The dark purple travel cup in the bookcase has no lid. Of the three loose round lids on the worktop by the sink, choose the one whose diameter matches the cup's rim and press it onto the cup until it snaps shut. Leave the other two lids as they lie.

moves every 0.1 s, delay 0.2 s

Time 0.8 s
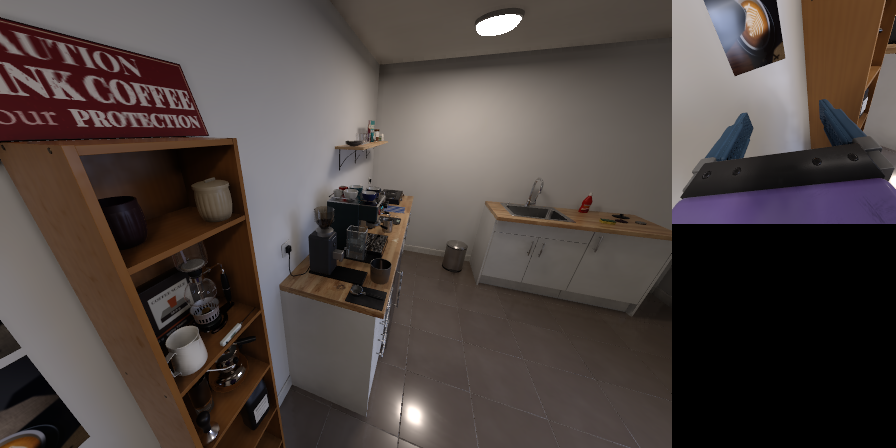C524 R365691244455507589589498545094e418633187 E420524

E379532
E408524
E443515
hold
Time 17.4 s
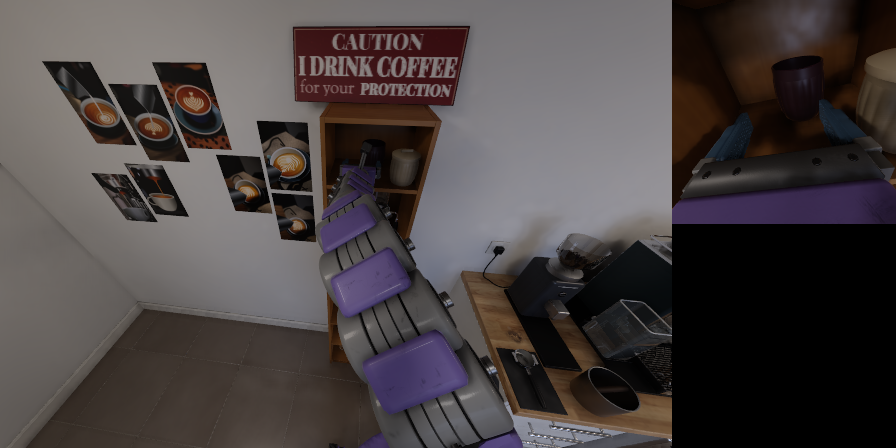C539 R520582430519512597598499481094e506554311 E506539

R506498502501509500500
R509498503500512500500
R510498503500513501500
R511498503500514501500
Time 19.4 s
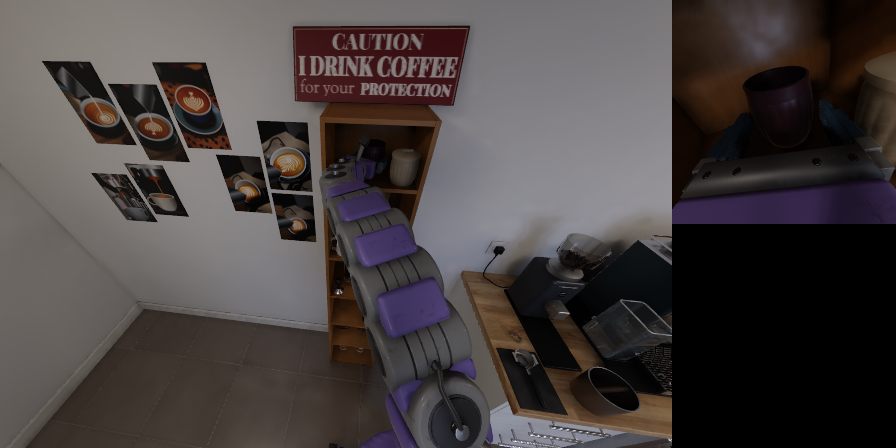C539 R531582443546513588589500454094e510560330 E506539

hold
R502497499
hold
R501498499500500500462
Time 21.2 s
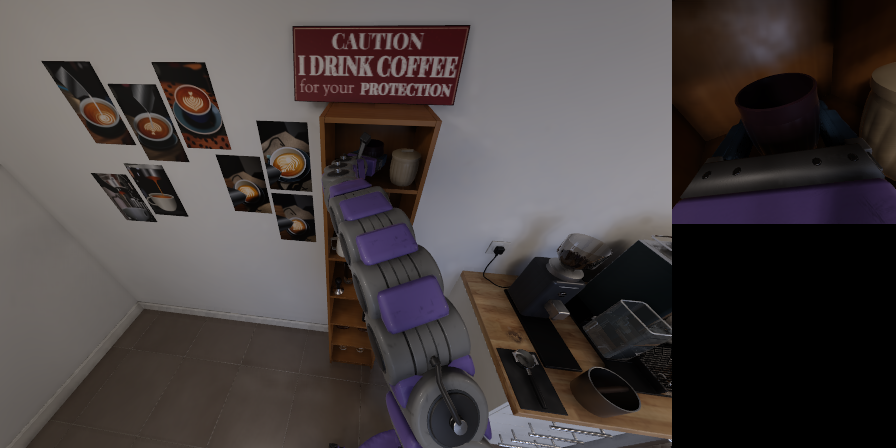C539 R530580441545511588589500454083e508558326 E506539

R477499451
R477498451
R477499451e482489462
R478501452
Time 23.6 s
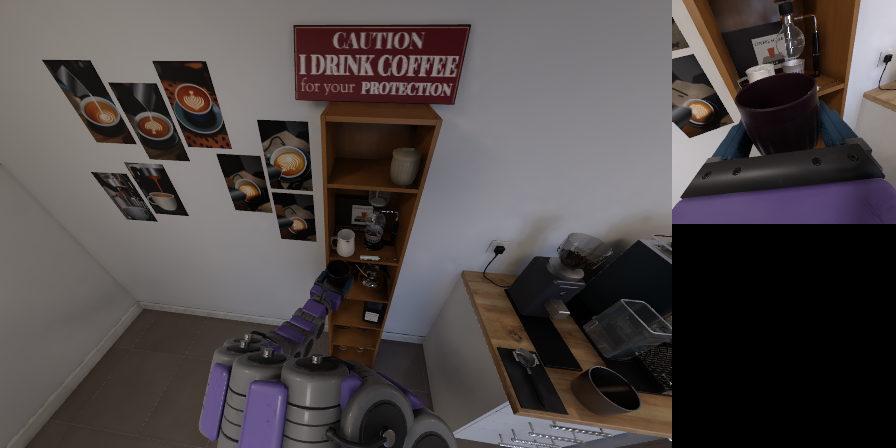C539 R502667379543512589590500457083e458615286 E506539

R499544489500499501500
R500534491
R501521494
R501508497
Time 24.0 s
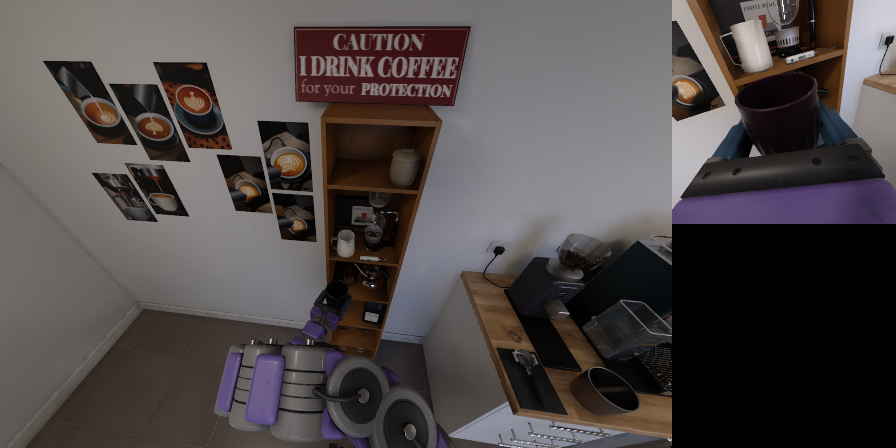C539 R502692373543512590590500457083e457635290 E506539

R500501498
hold
hold
hold
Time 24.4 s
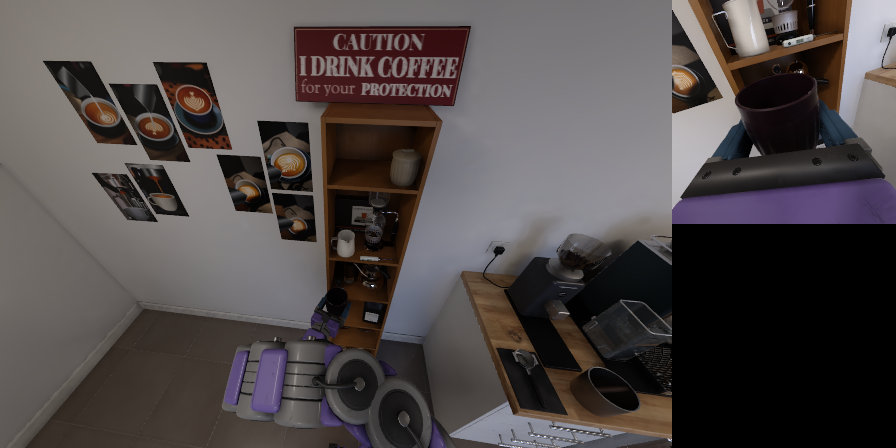C539 R501696373543512590590500457083e457637291 E506539

R501498499
hold
R501498500
hold
R501498499
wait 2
B499499500
B496496499
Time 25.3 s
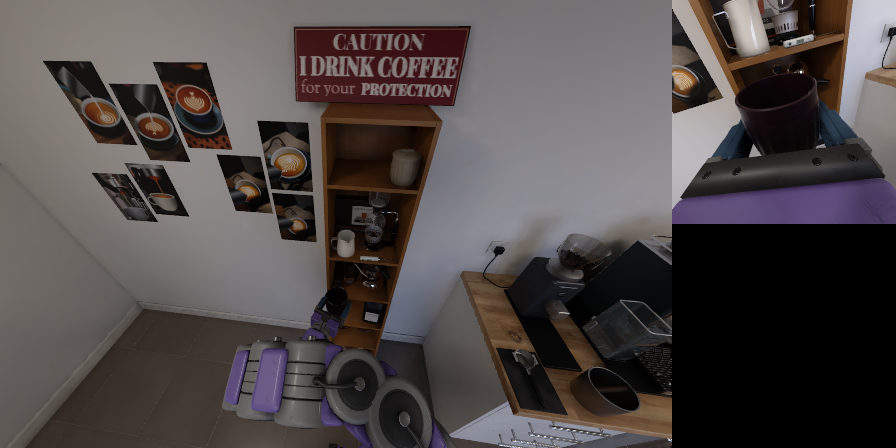C539 R501696373543512590590500457083e457637291 E506539

R501498498 B492492497
B487487495
B483482493
B479477492
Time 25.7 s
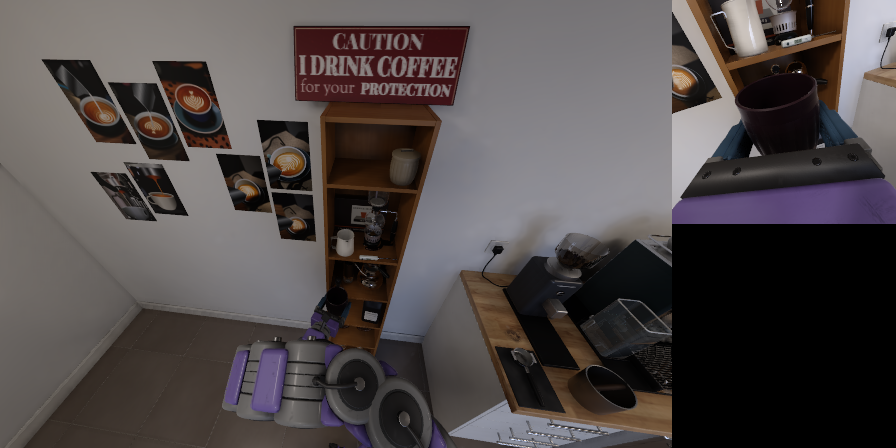C539 R502696373543512590590500457083e458637290 E506539

B475473490
B470470489
B467467488
B464464486
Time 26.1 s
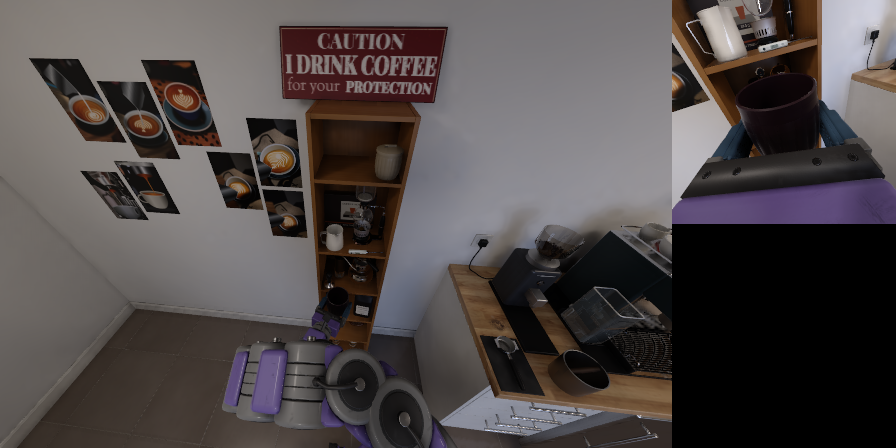C539 R503695372543512590590500457083e461637288 E506539

B461460485
B458457484
B455455483
B454453483
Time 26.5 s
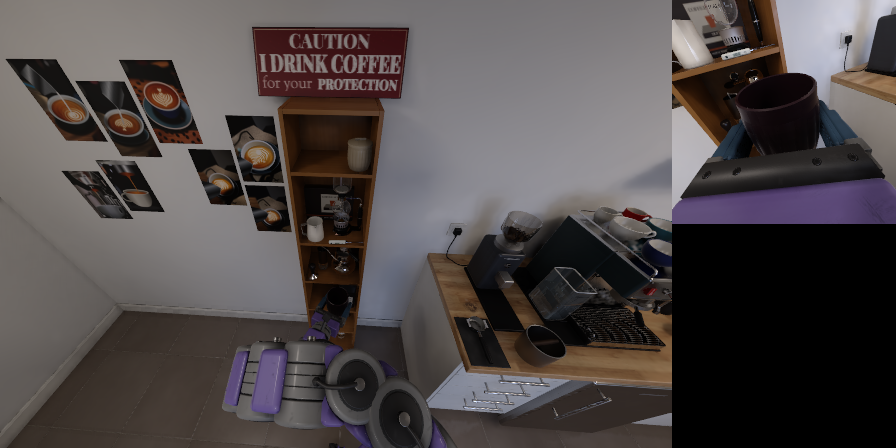C539 R503696372543512590590500457083e461637288 E506539

B452451482
B450450481
B449449481
B448448481
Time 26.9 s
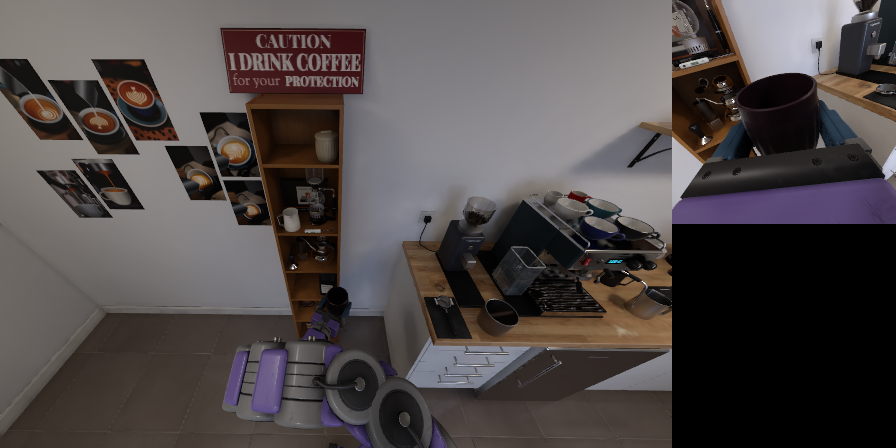C539 R502696373543512590590500457082e461637288 E506539

B449448480
B449448480
B449448481
B451450482
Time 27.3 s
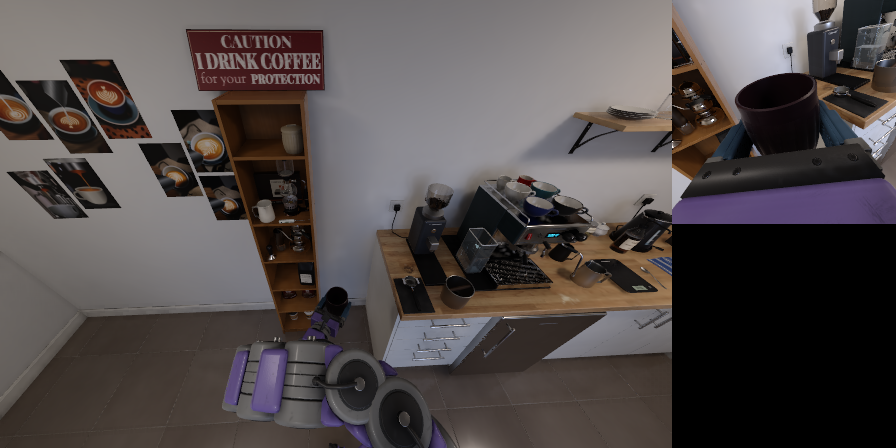C539 R502696373543512590590500457082e457637291 E506539

B453452482
B453453482
B456455483
B458457484
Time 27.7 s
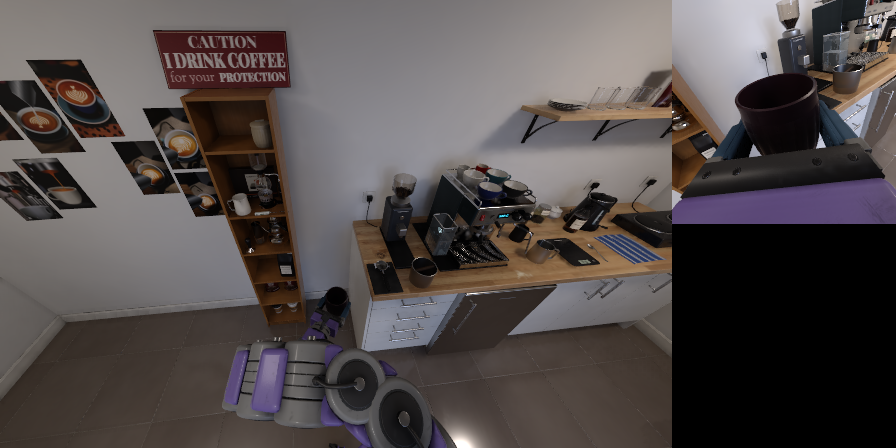C539 R501696373543512590590500457082e456637291 E506539

B461460486
B464464487
B468467488
B472471489
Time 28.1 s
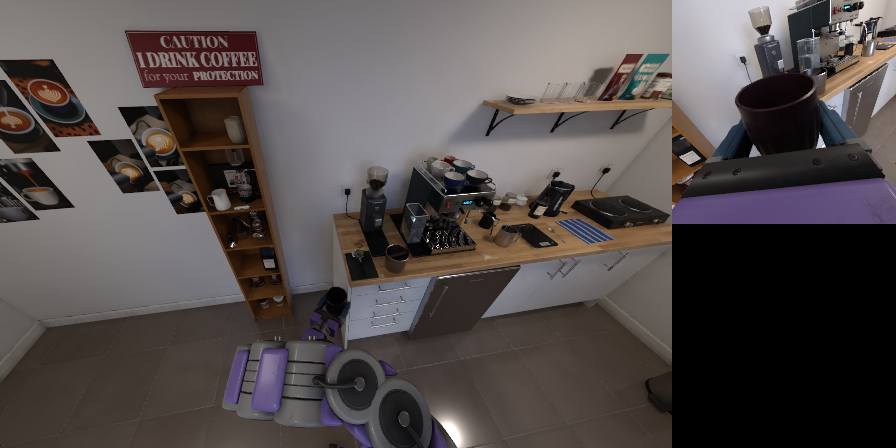C539 R501696373543512590590500457082e456637291 E506539

B475475490
B479478492
B484482494
B488487495
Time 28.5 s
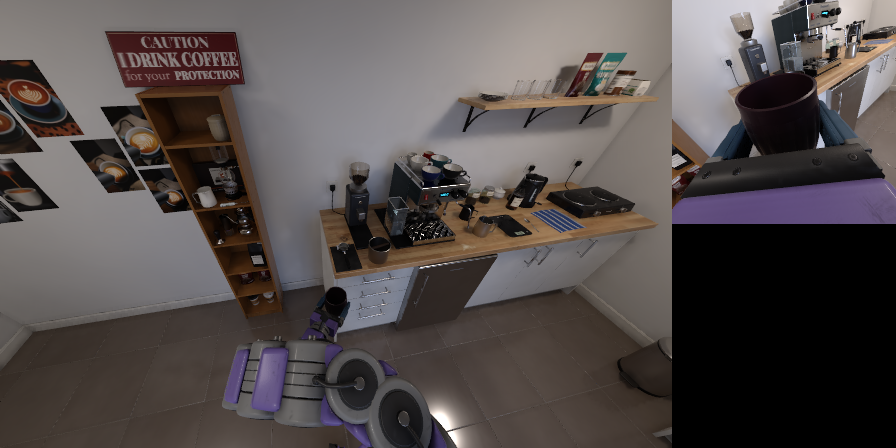C539 R500696373543512590590500457082e456637290 E506539

B492492497
B496496499
B499497498
B499494496
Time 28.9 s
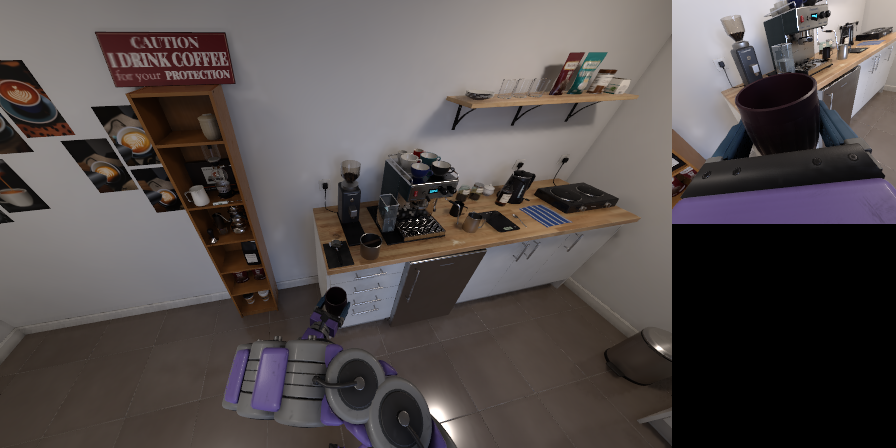C539 R500696373542512590590500457082e455637291 E506539

B497487493
B495480490
B494474486
B492469483
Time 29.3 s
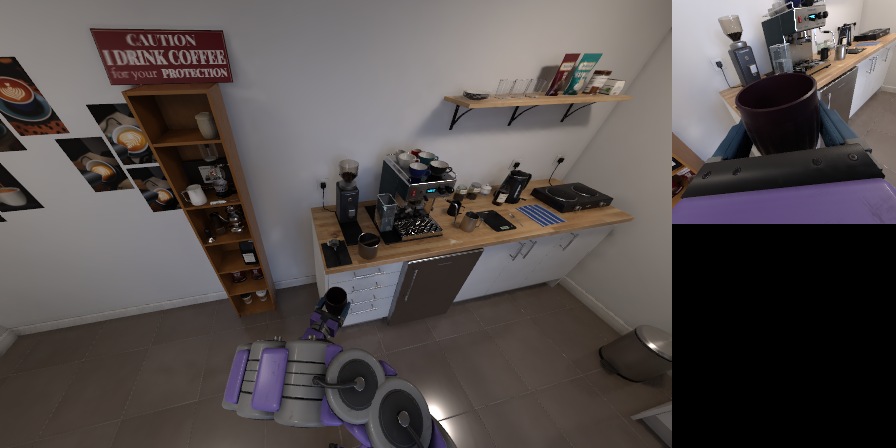C539 R503696373543512590590500457082e461637290 E506539

B491463480
B490459477
B488455474
B486451472
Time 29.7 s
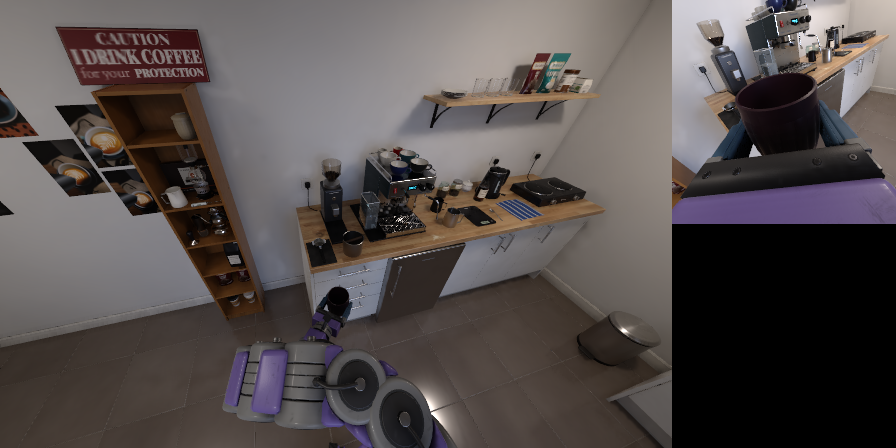C539 R504695373543512590590500457082e463637290 E506539

B485446470
B485442468
B484438466
B483436464
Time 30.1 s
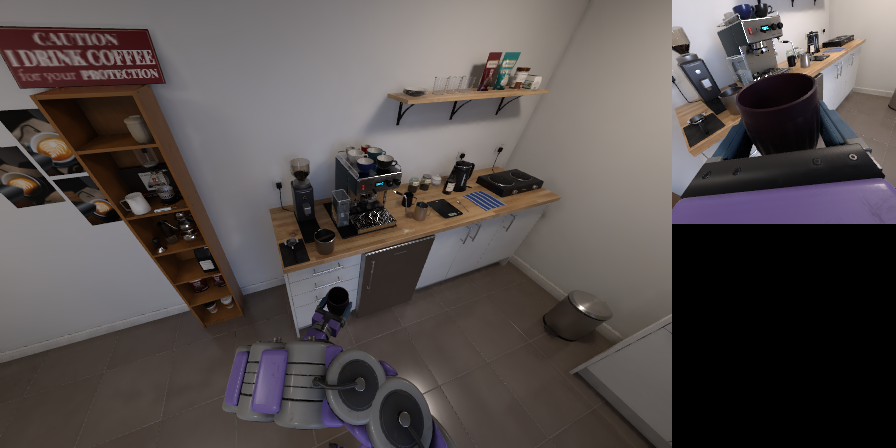C539 R503695373543512590590500457082e463637290 E506539

B482433463
B482432462
B481431461
B481430461
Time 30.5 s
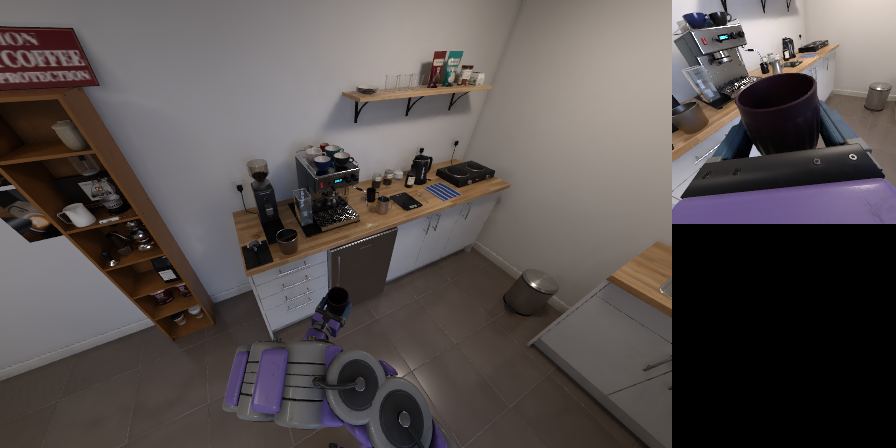C539 R503696373543512590590500457082e459637290 E506539

B481430461
B481430461
B481431461
B481431462
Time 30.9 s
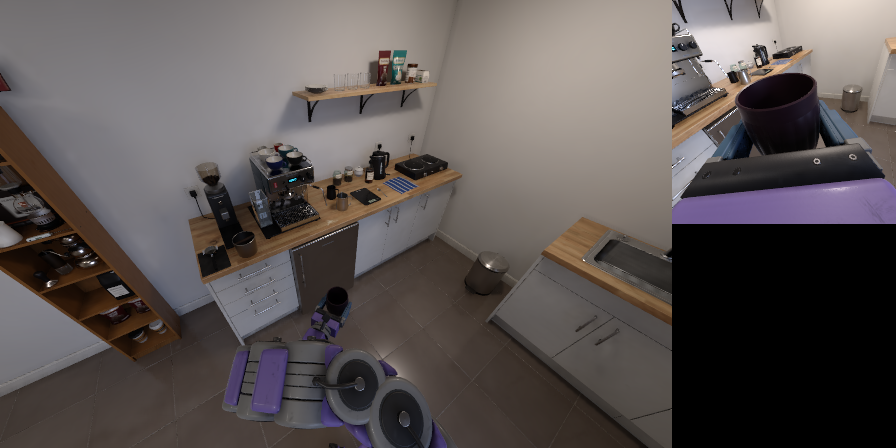C539 R502696373543512590590500457082e462637290 E506539

B482433463
B483435464
B483439466
B484442468
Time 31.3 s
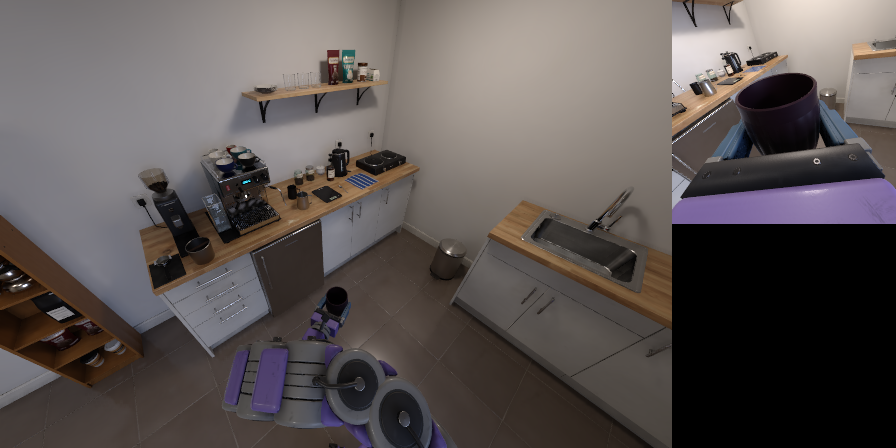C539 R501696373543512590590500457082e461637291 E506539

B486446469
B487450472
B488454474
B489458477
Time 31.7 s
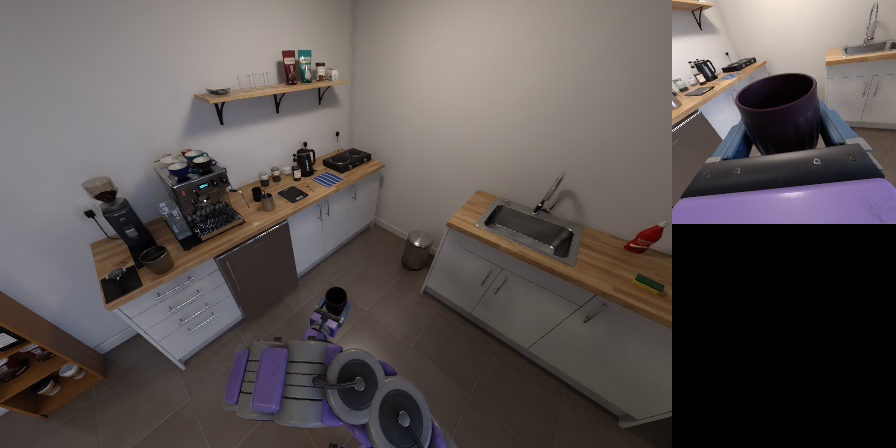C539 R500696373543512590590500457082e455637291 E506539

B491463480
B492469483
B493474486
B495480489
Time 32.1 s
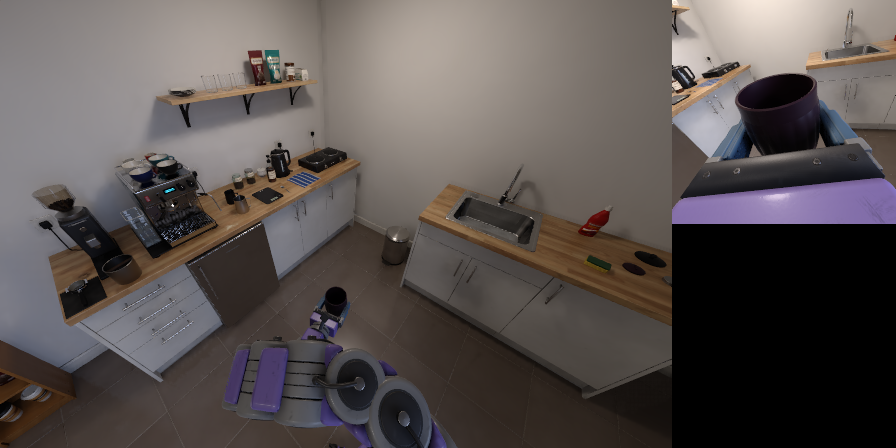C539 R500696373542512590590500457082e457637291 E506539

B497486492
B498492495
B500497498
B502496498
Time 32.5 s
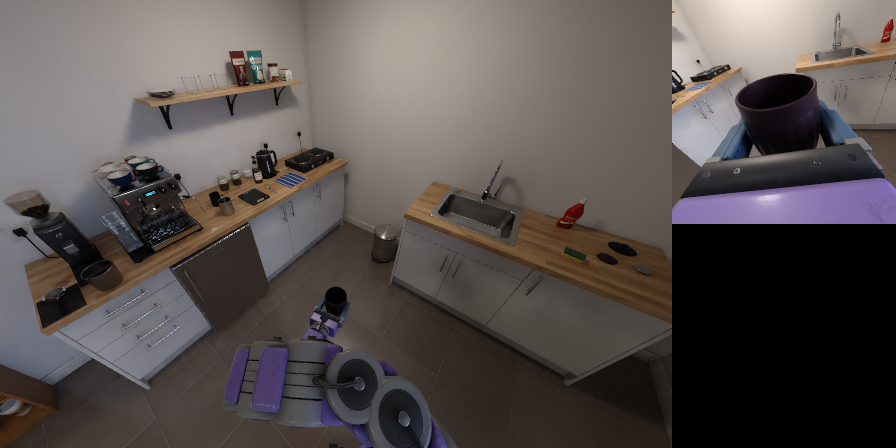C539 R500696373542512590590500457082e454637291 E506539

B504491496
B506484493
B509478491
B511472488
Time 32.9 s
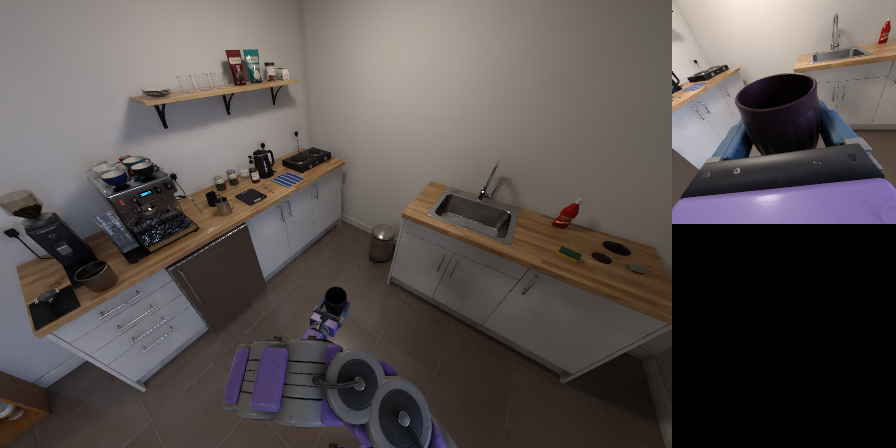C539 R501696373543512590590500457082e458637291 E506539

B513467485
B515463483
B517458481
B518454479
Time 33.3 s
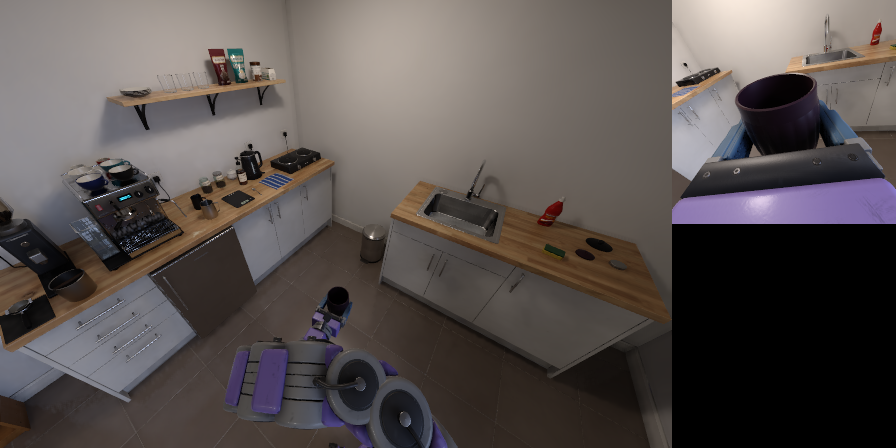C539 R504695373543512590590500457082e460637290 E506539

B519450477
B521446475
B523442473
B524439472
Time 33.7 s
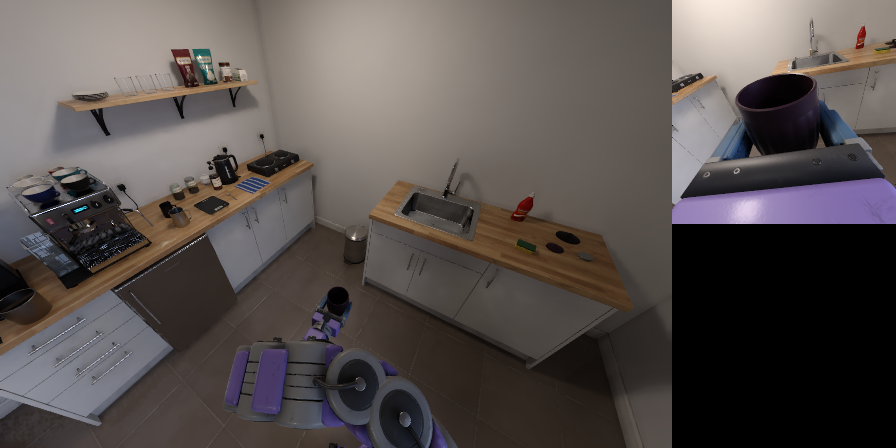C539 R503695373543512590590500457082e459637290 E506539

B524437472
B525434471
B525433470
B526432469
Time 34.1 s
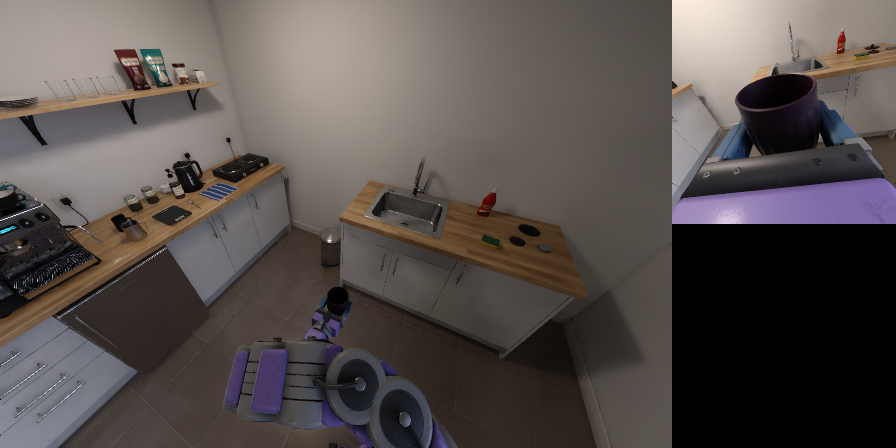C539 R503696373543512590590500457082e463637292 E506539

B526432468
B526431469
B526432469
B525433470
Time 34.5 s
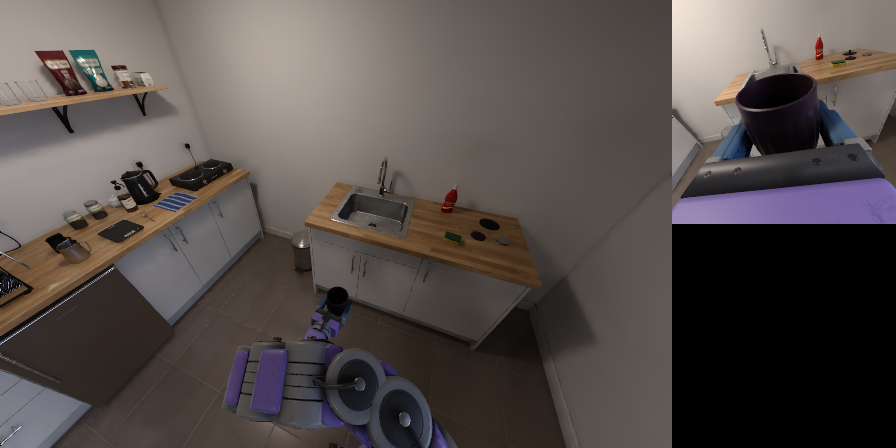C539 R502696373543512590590500457082e463637292 E506539

B525435470
B524437471
B523440473
B522443474
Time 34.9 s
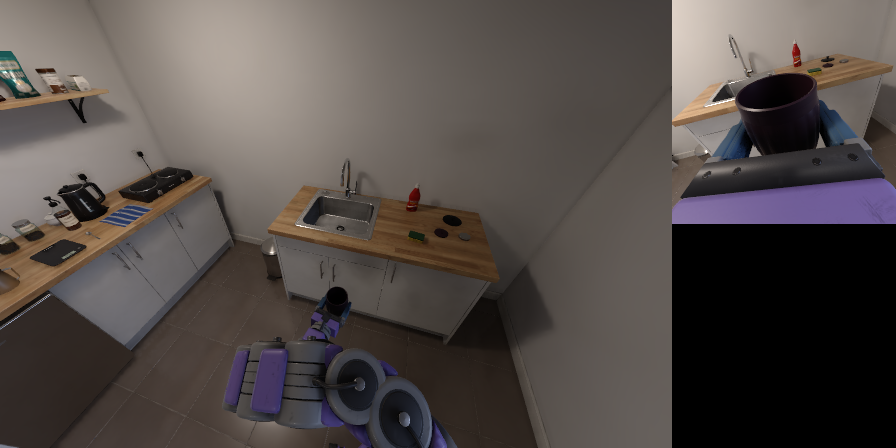C539 R501696373543512590590500457082e461637292 E506539

B521446475
B519450477
B518454479
B516458481
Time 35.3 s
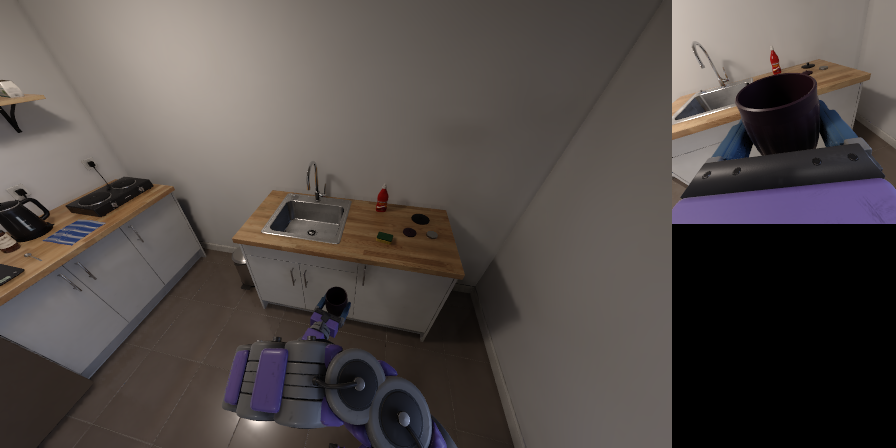C539 R501696373543512590590500457082e456637291 E506539

B514463484
B512469486
B511475488
B508480491
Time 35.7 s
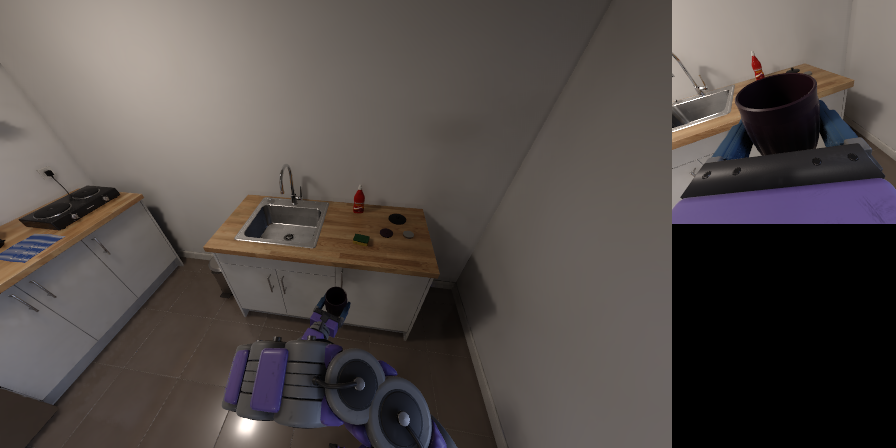C539 R500696373543512590590500457082e455637291 E506539

B506485493
B504491496
hold
hold
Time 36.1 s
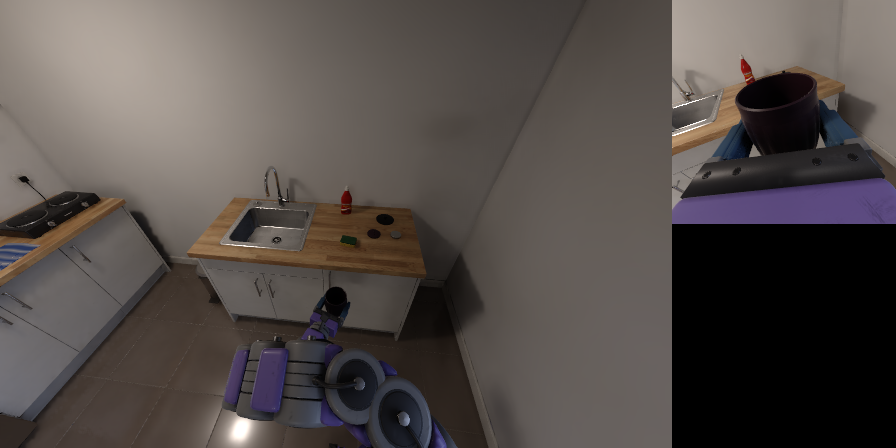C539 R500696373543512590590500457082e455637291 E506539

hold
hold
hold
hold
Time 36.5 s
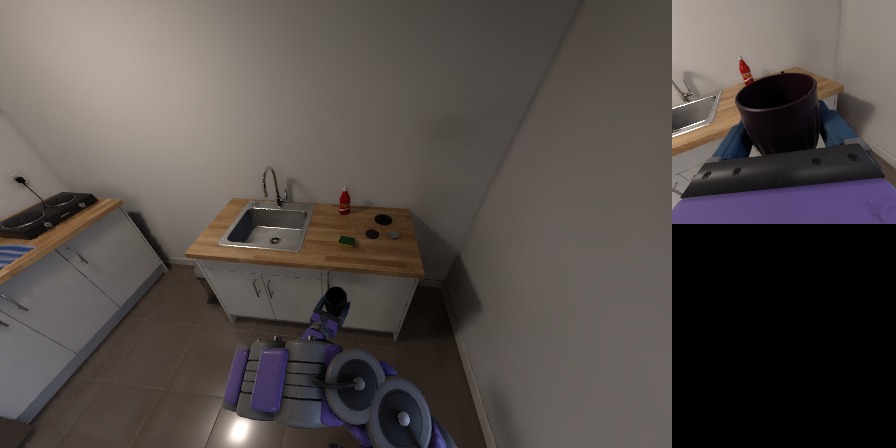C539 R500696373543512590590500457082e456637291 E506539

hold
hold
hold
hold
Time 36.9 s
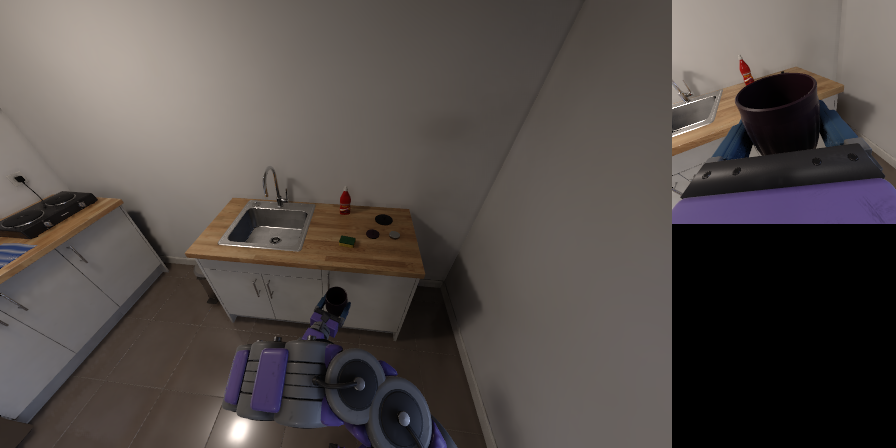C539 R501696373543512590590500457082e457637291 E506539

B503500500
B510500500
B521499500
B531499500
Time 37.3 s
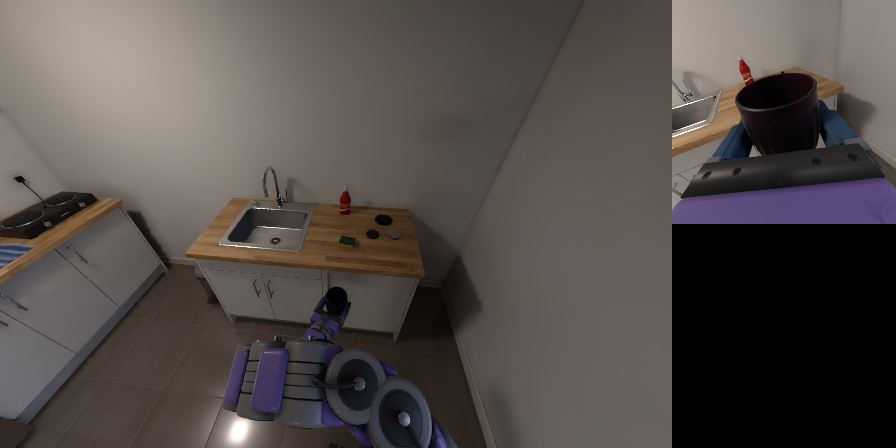C539 R501695373543512590590500457082e457637291 E506539

B541499500
B549499500
B556498500
B561498500
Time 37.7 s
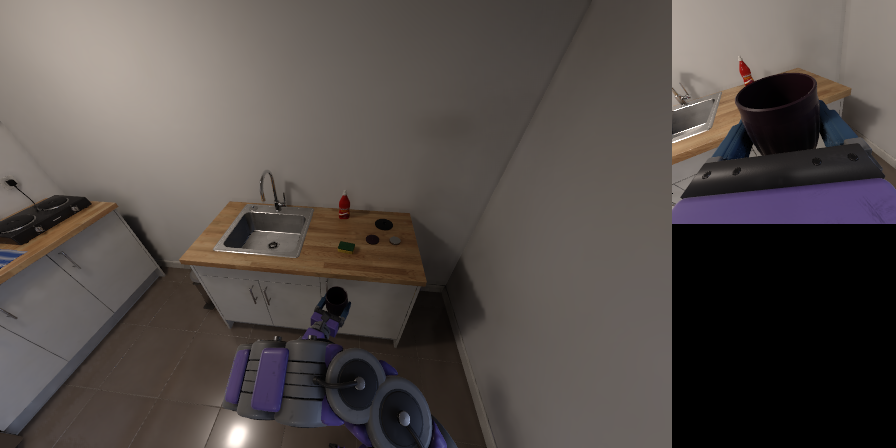C539 R501696373543512590590500457082e457637292 E506539

B564498500
B566498500
B568498500
B567498500
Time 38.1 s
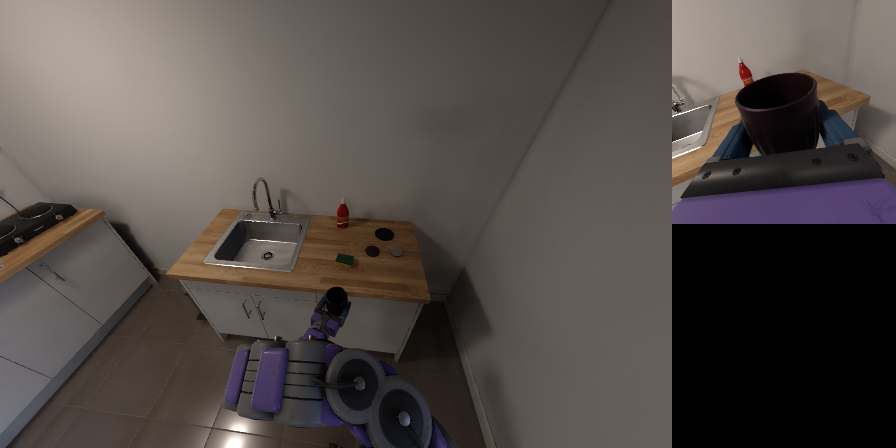C539 R501696373543512590590500457082e457637291 E506539

B563498500
B557498500
B552499500
B544499500
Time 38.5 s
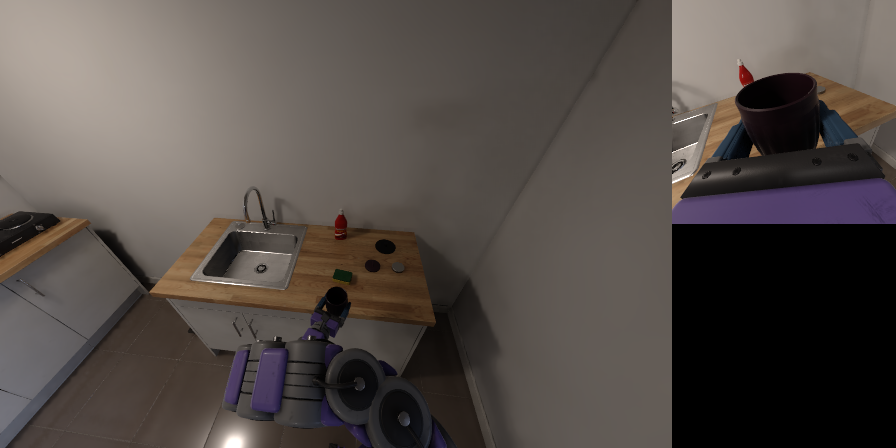C539 R501696373543512590590500457082e457637290 E506539

B535499500
B525499500
B515500500
hold
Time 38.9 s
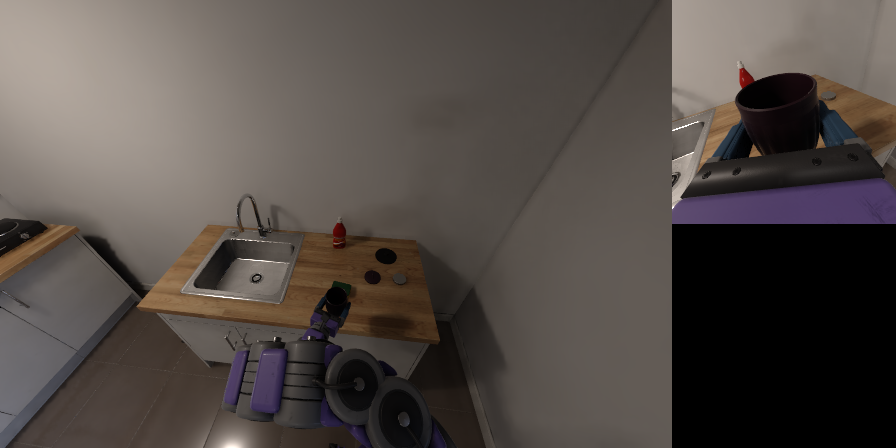C539 R501696372543512590590500457082e456637290 E506539

hold
hold
hold
hold
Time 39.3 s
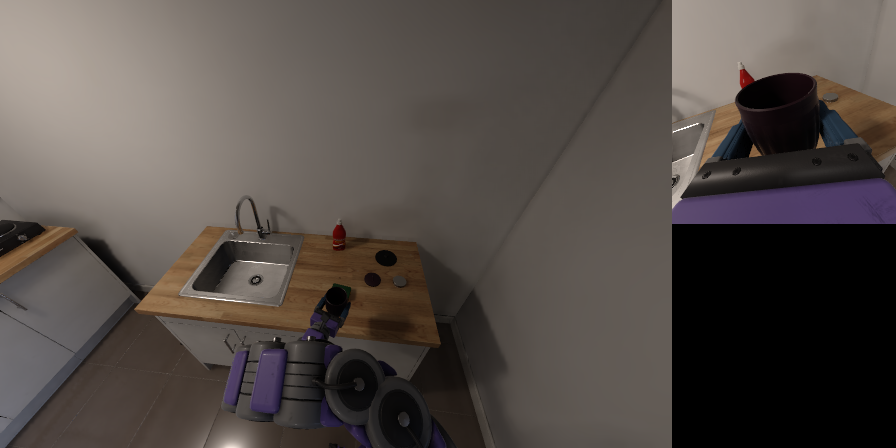C539 R501696373543512590590500457082e457637291 E506539

hold
hold
hold
R503505503500497500500e503505509
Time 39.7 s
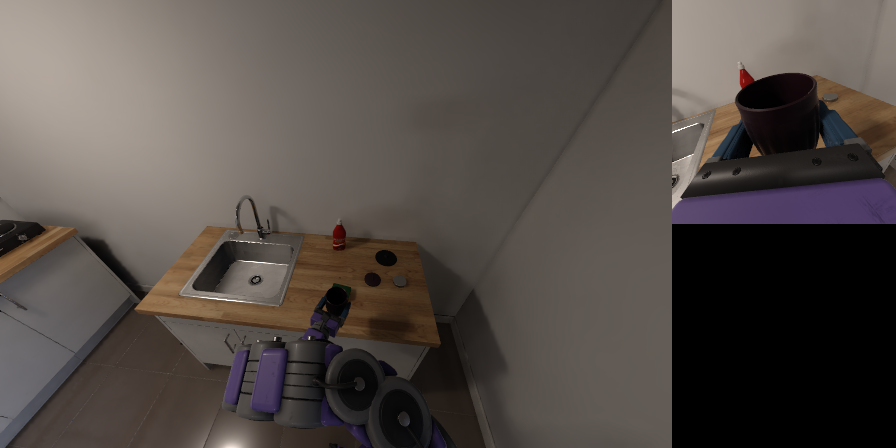C539 R501696373543512590590500457082e457637291 E506539

R505512508500494500500e509512516
R508523515500490500500e519522524
R509533520500486500500e530530532
R510538522500484500500e539534540
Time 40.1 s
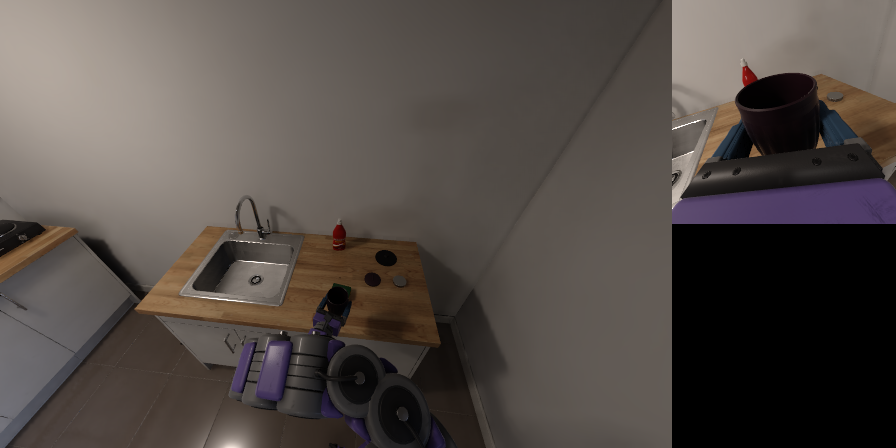C539 R503700376537512592593500462082e459639294 E506539

R510541521500484500500e546534543
R508540516500486500500e548533539
R506539511500489500500e546532533
R504534505
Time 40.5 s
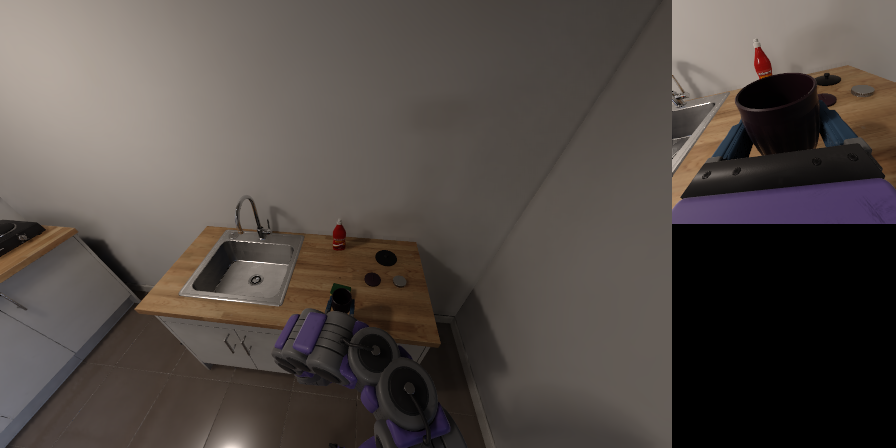C539 R506719386515512598599500485082e479656314 E506539

R502530500500497501500
R500522499
R501514498
R500506498
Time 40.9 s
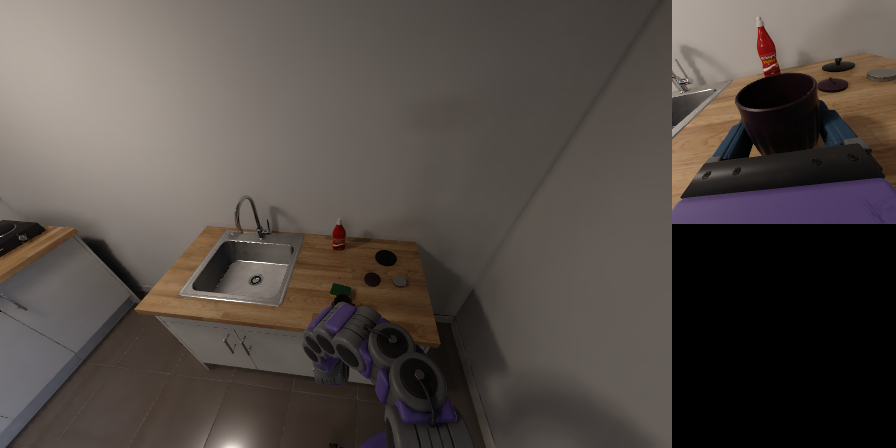C539 R507733388510512599599501490082e491668322 E506539

R500502498
hold
hold
hold
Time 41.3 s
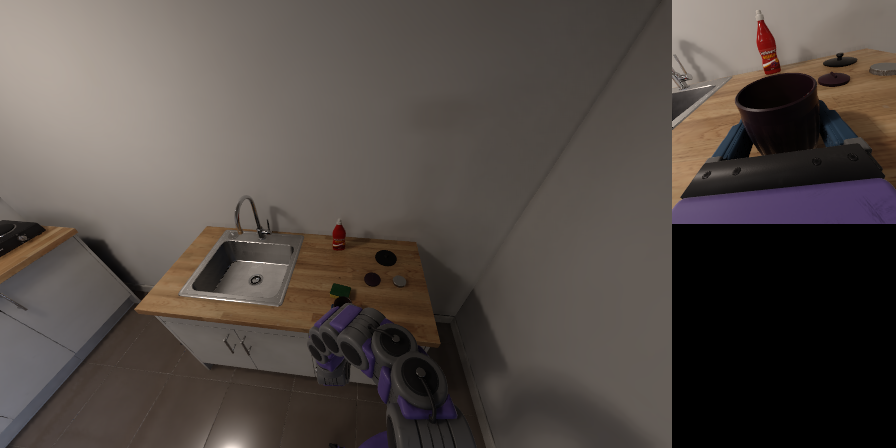C539 R507735388509512599600500491082e492670322 E506539

R501500499
R501502499
R501504499
R500504499
R501498499
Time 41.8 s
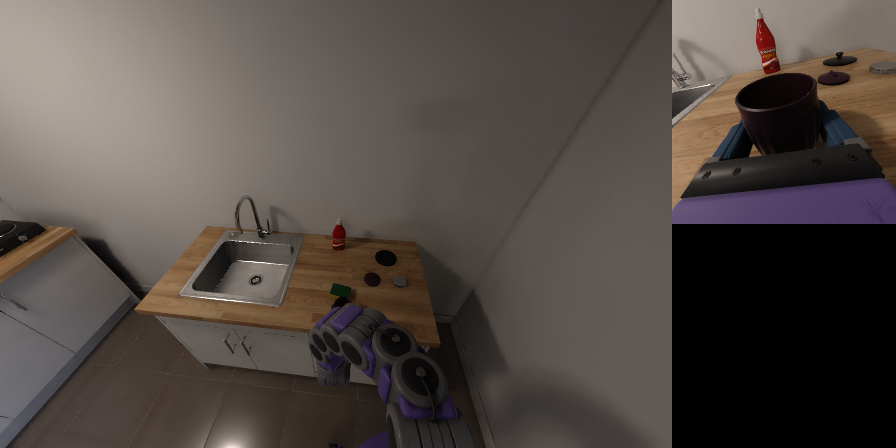C539 R507736388509512599600500490082e493670323 E506539

hold
hold
hold
hold
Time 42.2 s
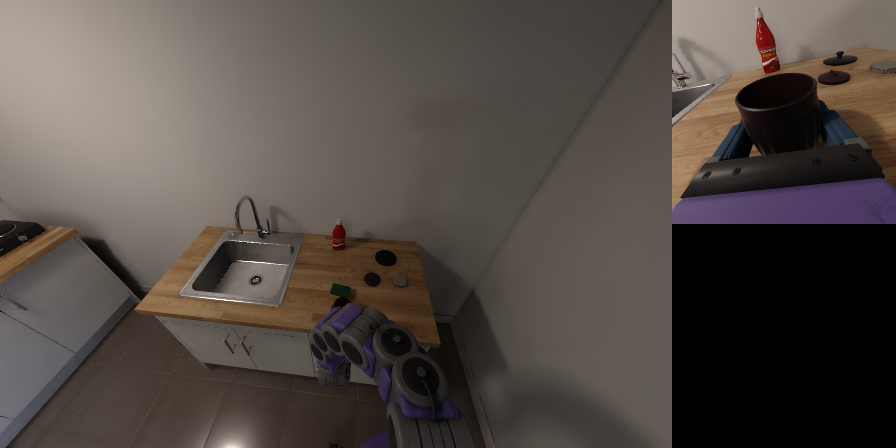C539 R507736388509512599600500491082e493670323 E506539

hold
R500498498
R500498498500500500512
hold
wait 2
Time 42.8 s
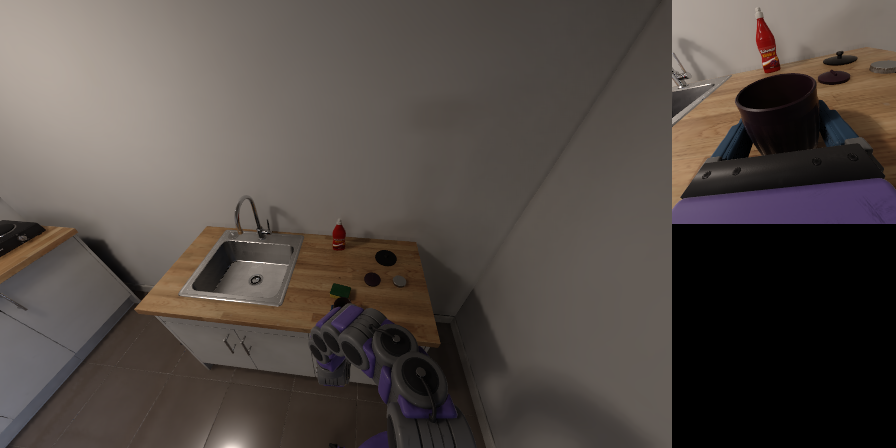C539 R507736388509512599600500491093e493670323 E506539

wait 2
R500498492499500500500
R499497482497500500500
R498496469495500500500
R499495460493501500500
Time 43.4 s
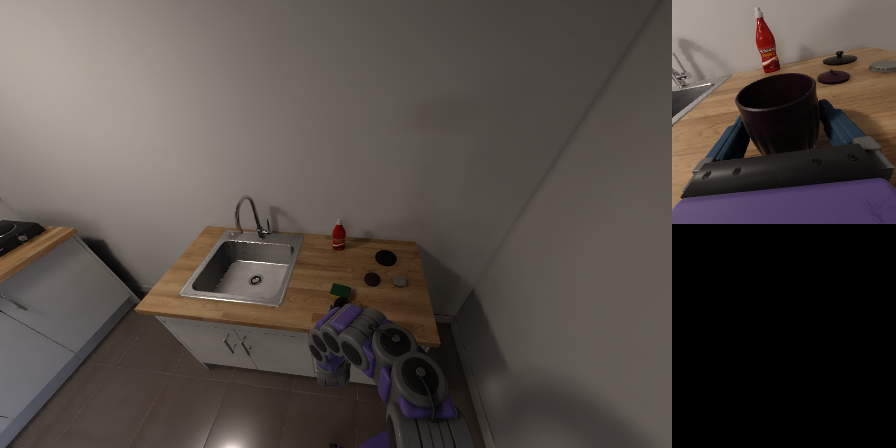C539 R506736385509513599600500491094e490669319 E506539

R505494460492501501500e465489461
R514494465490502501500e471489466
R529495476488504501500e486486482
R542496486486506502500e502483500
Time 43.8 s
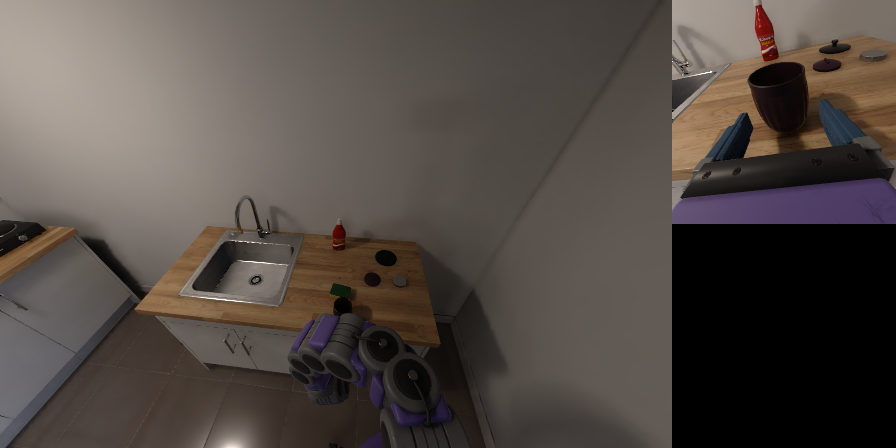C539 R507734370509525596600500491094e477664303 E506539

R549497494485507502500e515480510
R549497499486506502500e524477521
R542498507489505501500e530476533
R531499517492504501500e533476535
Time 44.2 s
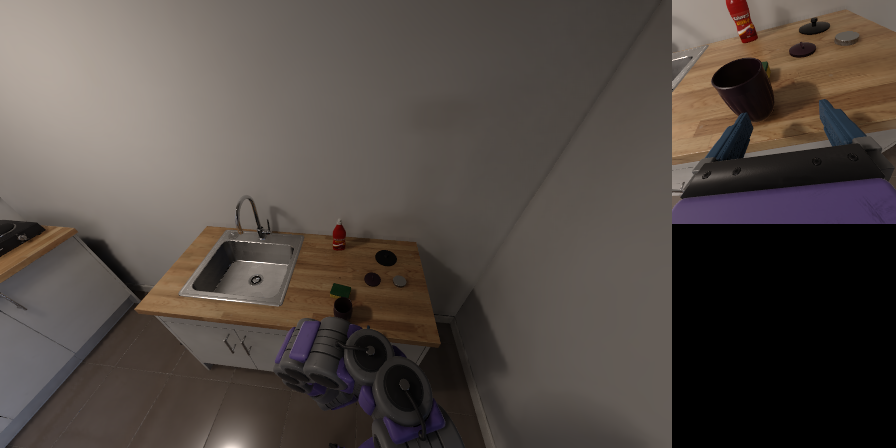C539 R525734365514545588599500484094e483657307 E506539

R520501527495503501500
R512499533498502501500
R509500535498502500500
R508501536
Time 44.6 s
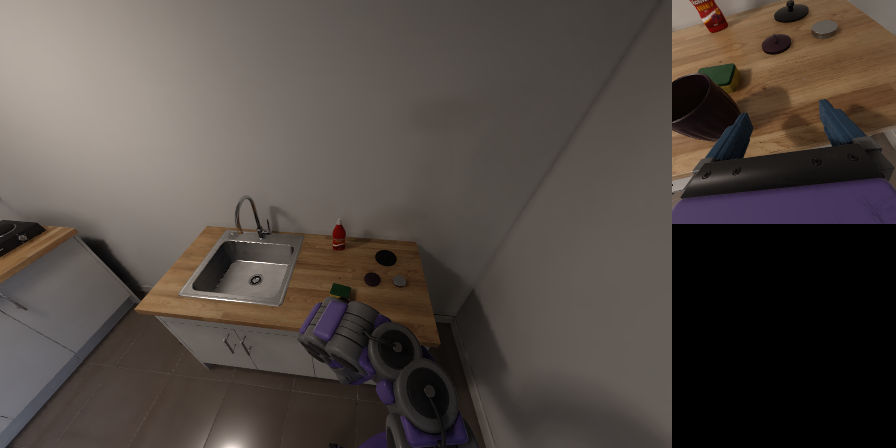C539 R536734374518554582598500479094e497648320 E506539

R509500535499501501500
R509500535499501501500
R508500536499501501500
R508501536498501501500
